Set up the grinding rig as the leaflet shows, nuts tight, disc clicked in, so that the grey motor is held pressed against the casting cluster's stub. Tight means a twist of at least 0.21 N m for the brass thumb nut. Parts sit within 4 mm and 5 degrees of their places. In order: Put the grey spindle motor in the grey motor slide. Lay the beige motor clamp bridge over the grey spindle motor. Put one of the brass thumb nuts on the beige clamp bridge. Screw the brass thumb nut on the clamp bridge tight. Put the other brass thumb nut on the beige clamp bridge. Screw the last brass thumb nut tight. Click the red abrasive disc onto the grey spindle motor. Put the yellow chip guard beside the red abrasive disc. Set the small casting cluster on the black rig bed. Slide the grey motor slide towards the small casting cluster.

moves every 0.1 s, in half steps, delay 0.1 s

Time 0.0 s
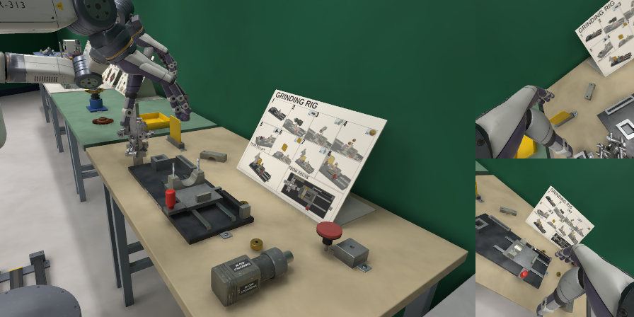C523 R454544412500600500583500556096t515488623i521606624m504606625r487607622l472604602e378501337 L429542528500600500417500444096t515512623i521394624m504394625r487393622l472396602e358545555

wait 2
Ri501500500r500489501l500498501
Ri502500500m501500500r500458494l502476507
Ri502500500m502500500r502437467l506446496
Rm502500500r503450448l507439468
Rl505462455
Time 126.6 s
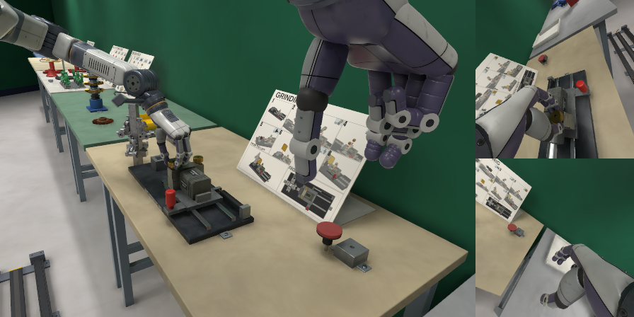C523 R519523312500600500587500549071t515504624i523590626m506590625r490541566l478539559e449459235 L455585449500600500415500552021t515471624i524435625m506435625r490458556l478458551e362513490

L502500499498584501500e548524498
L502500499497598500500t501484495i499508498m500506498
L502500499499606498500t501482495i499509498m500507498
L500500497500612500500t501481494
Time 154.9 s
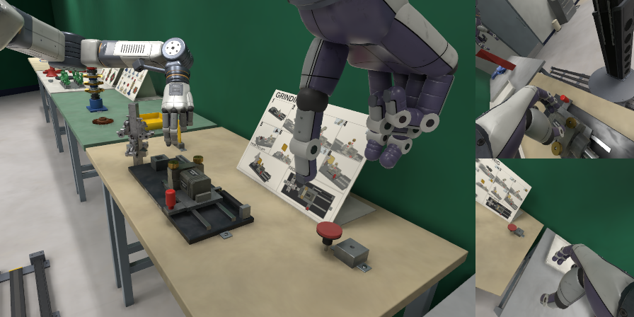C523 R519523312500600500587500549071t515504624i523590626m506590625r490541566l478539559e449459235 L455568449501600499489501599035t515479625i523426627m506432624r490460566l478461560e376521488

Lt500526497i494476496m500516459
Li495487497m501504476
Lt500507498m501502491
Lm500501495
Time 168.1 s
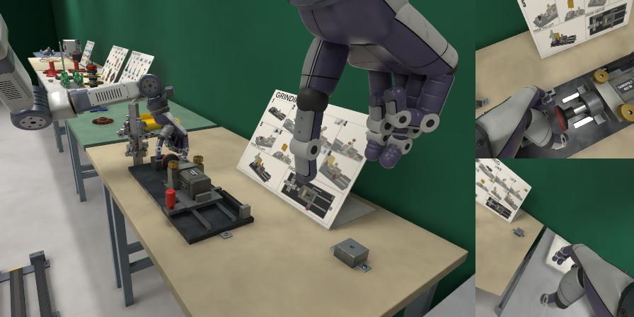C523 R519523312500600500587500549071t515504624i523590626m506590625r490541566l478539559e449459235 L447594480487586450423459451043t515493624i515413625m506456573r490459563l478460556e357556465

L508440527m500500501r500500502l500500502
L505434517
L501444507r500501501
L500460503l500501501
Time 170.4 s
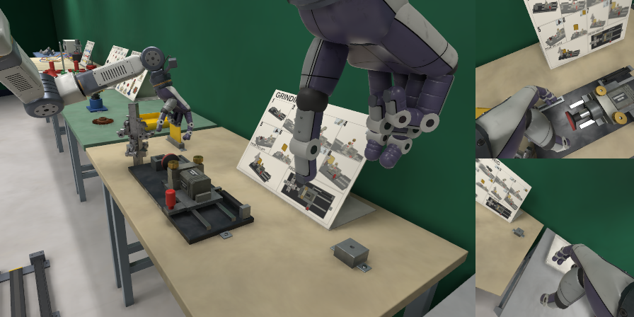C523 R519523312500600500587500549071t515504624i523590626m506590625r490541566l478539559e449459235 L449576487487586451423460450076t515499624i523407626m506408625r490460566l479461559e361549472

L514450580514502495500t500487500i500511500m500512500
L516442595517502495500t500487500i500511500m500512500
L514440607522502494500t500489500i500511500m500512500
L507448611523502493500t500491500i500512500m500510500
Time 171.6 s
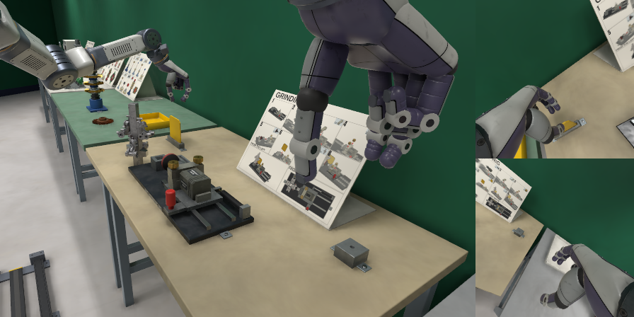C523 R519523312500600500587500549071t515504624i523590626m506590625r490541566l478539559e449459235 L440565552498600493417494445027t515475624i523433626m506432625r490460567l479461560e367532484

L470552545
L484556522507500499500
L494546508
L498530501
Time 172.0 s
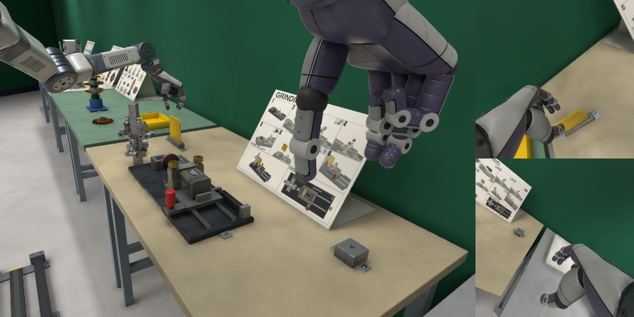C523 R519523312500600500587500549071t515504624i523590626m506590625r490541566l478539559e449459235 L434576561499600500416499445028t515475624i523432626m506431625r490460567l479461560e367533483

L500514500
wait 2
L502500499
hold
L501504502t500497500i500502500m500501500r500500499
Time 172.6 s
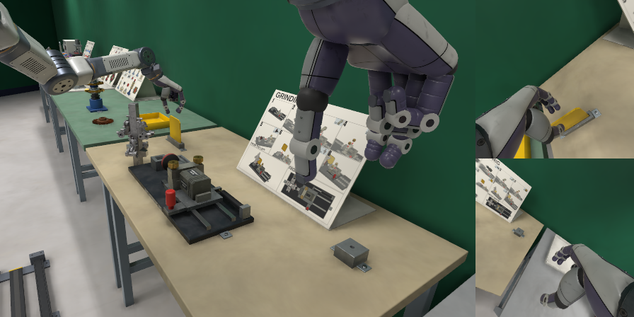C523 R519523312500600500587500549071t515504624i523590626m506590625r490541566l478539559e449459235 L434579561499600500417500445028t515475624i523432626m506431625r490460567l479461560e367535482

L503512503t501491498i500505499m500503499r500500498l500500498
L504526505499498498500t500496499i500503499m500501500r500500499l500500499
L504542505t500501501i500499500m500501501
L504550505t499504501r500500501l500500501
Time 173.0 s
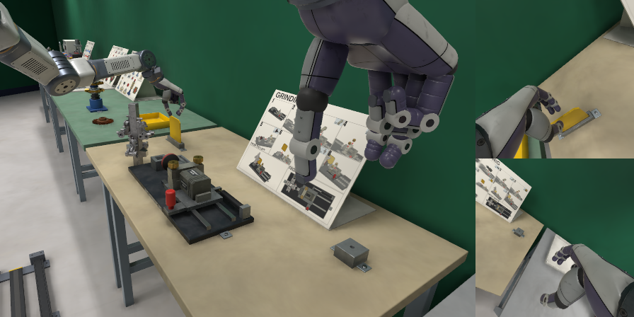C523 R519523312500600500587500549071t515504624i523590626m506590625r490541566l478539559e449459235 L435582562500600500417500444020t516469623i523436625m506433625r490460565l479461559e369536482

L503550503m500501500
L500542500t500495500i500505500m500506500
L500530500t500495500
L500516500t500495500i500505500m500505500
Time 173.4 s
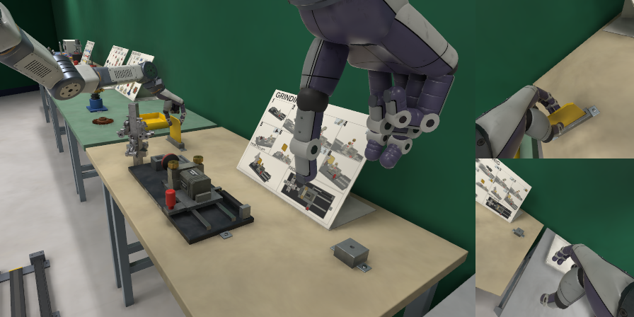C523 R519523312500600500587500549071t515504624i523590626m506590625r490541566l478539559e449459235 L435592562500600499417500444019t515470624i523436626m506436626r490460566l478461560e372538481

Lt500496500i500505500m500506500
Lt500496500i500505500m500506500
L500500500t500496500i500506500m500506500
Lt500496500i500506500m500506500
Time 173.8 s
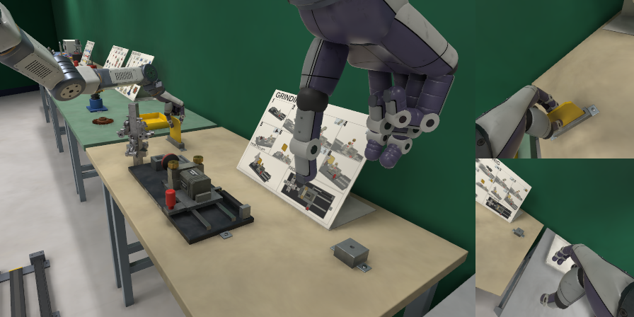C523 R519523312500600500587500549071t515504624i523590626m506590625r490541566l478539559e449459235 L435593562500600500417500444007t515465624i523443626m506443626r490460566l478461560e373538480

Lt500496500i500506500m500505500
Lm500502500
Lt501493497i499503498m500503497r500500499l501500499
Lt501486495i498506497m499506496r500500497l501500497
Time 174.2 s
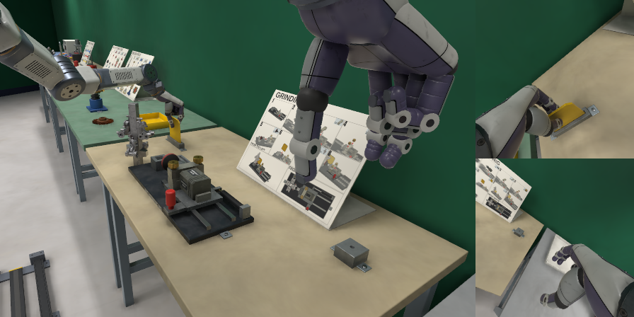C523 R519523312500600500587500549071t515504624i523590626m506590625r490541566l478539559e449459235 L435593562500600500417500444001t515463625i524447626m506447626r490460566l478461560e373538480

Lt502481492i498508496m499509495
Lr500500497l501500497
L500496500i498509496r500500497l501500497
L500486500r500500497
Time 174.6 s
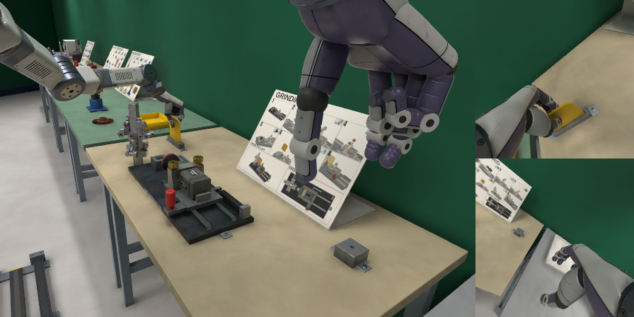C523 R519523313500600500587500549071t515504624i523590626m506590625r490541566l478539559e449459235 L435593562500600500417500444000t515461624i524447625m506447625r490460562l479461556e373539480

L500474500r500500497l500500498
L502456499r500500497l500500498
L506444492
L520450474
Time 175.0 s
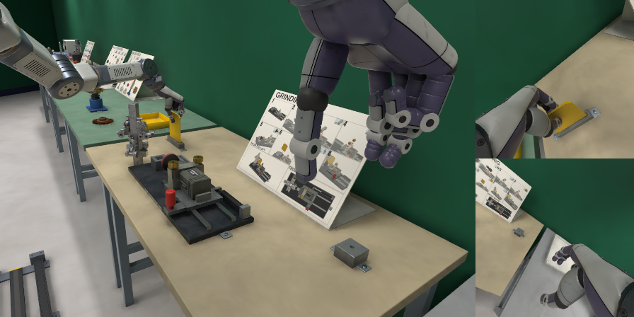C523 R519523313500600500587500549071t515504624i523590626m506590625r490541566l478539559e449459235 L436587562500600500417500444000t515461624i524447625m506447625r491460559l479461553e372537481

L539468453r499499498l500499499
L559482427500500497500
L570486410
L565486395r500498499l500499499
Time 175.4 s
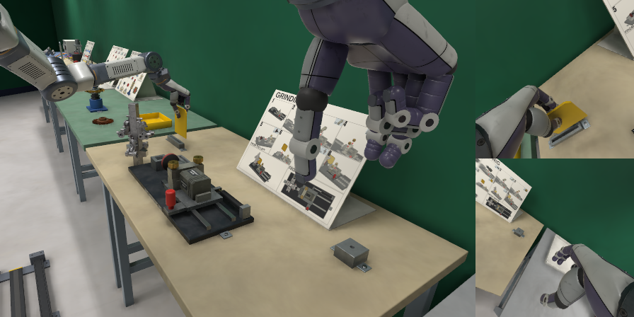C523 R519523313500600500587500549071t515504624i523590626m506590625r490541566l478539559e449459235 L445580550501600500417501444000t515461624i524447625m506447625r490459557l479460552e368539480

L557484386
L544486377502500499500
L531484375
L515486375
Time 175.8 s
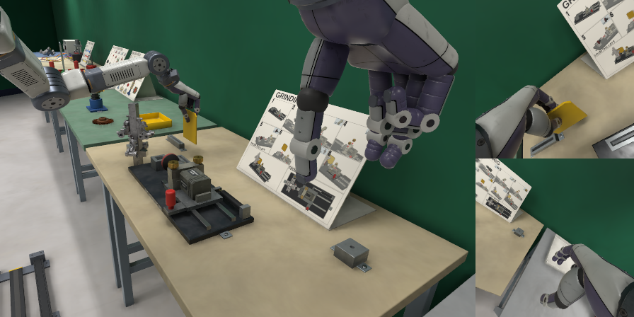C523 R519523312500600500587500549071t515504624i523590626m506590625r490541566l478539559e449459235 L456578526502600502417502444000t515461624i524447625m506447625r490458556l478459551e364545476

L505486381499500498500
L497490396
L493496419499500498500
L494514444
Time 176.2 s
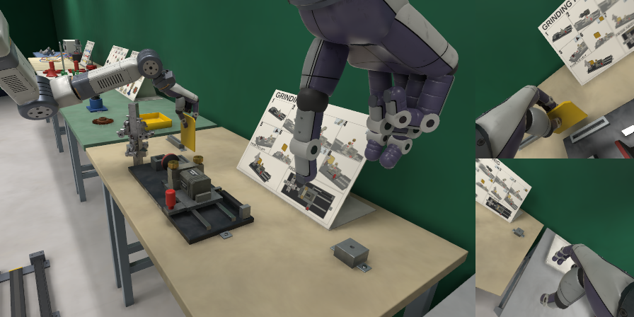C523 R519523312500600500587500549071t515504624i523590626m506590625r490541566l478539559e449459235 L457575503503600502417503444000t515461624i524447625m506447625r490458556l478459551e359551470

L496532469
L499534487500502500500
L500526497
L500512500
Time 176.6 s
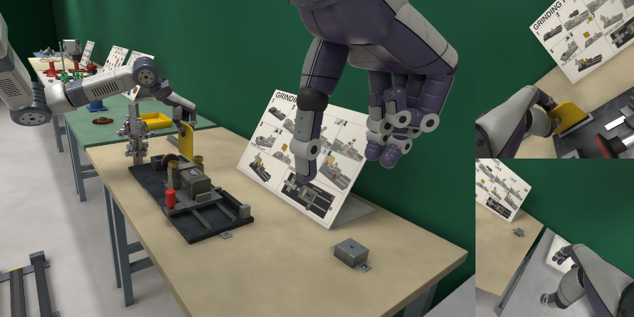C523 R519523313500600500587500549071t515504624i523590626m506590625r490541566l478539559e449459235 L456581497503600502417503444000t515461624i524447625m506447625r490458556l478459551e356554467

L500504500
hold
hold
L500500500
L500504500502500499500
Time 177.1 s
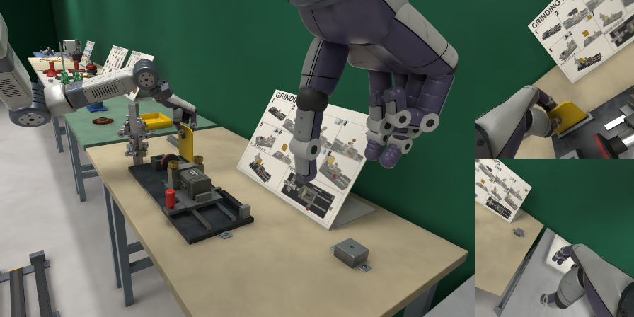C523 R519523312500600500587500549071t515504624i523590626m506590625r490541566l478539559e449459235 L456582497503600502417503444000t515461624i524447625m506447625r490458556l478459551e356554466

L499506498503500497500
L499506498504500499500
L499506498
L500508500
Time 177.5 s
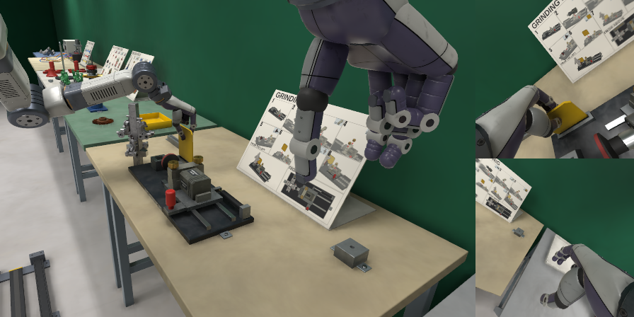C523 R519523312500600500587500549071t515504624i523590626m506590625r490541566l478539559e449459235 L456583497504600504417505444000t515461624i524447625m506447625r490458556l478459551e355555465

L500510500
L500510500
L500510500
L500510500
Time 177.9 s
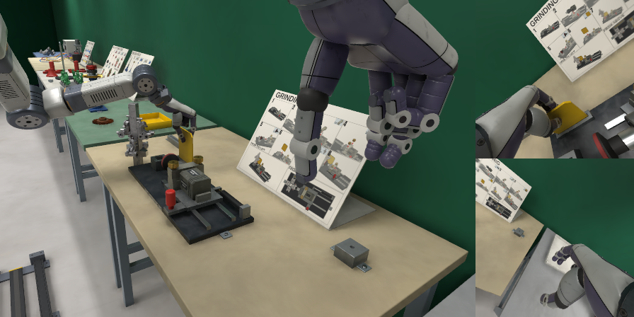C523 R519523313500600500587500549071t515504624i523590626m506590625r490541566l478539559e449459235 L456585497504600504417505444000t515461624i524447625m506447625r490458556l478459551e355556465

L500510500
L500508500
L499508498
L499508498
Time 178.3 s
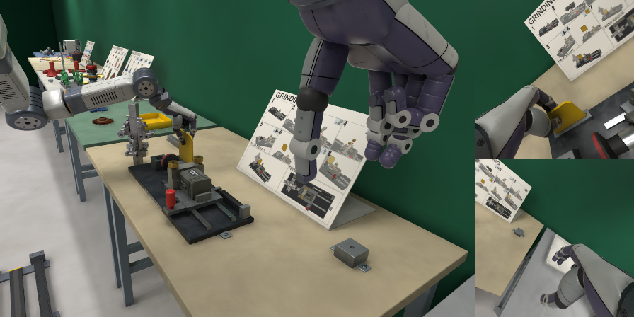C523 R519523312500600500587500549071t515504624i523590626m506590625r490541566l478539559e449459235 L456587497504600504417505444000t515461624i524447625m506447625r490458556l478459551e354556464

L500510500
L500510500
L500508500
hold
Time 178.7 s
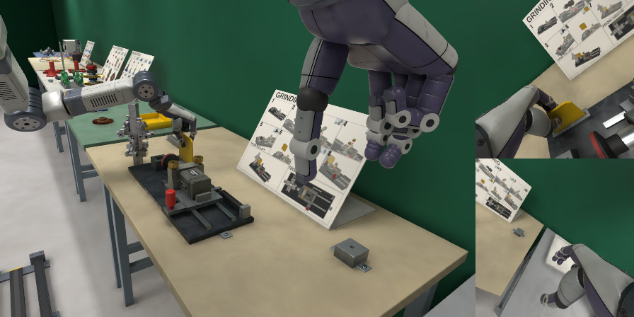C523 R519523312500600500587500549071t515504624i523590626m506590625r490541566l478539559e449459235 L456589497504600504417505444000t515461624i524447625m506447625r490458556l478459551e354557463

hold
Lt501487496i498507498m500507497l500499500
L500500500t500496499i499502499m500502499
Lt500501500i500499500m500499500l500501500
Lt500503500i500497500m500497500l500501500
Lt500505500i500495500m500495500
